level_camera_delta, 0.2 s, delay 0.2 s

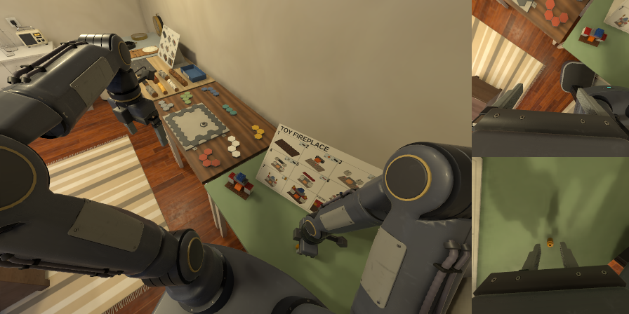R 241 721 179, 0 100 0, -24 0 -97, 38. L -263 362 392, 0 100 0, 91 0 -42, 110. Base. Camera 763, 0 76 65, 100 0 0

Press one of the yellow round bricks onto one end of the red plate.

R501524499500500500462 L500500500 B500500500
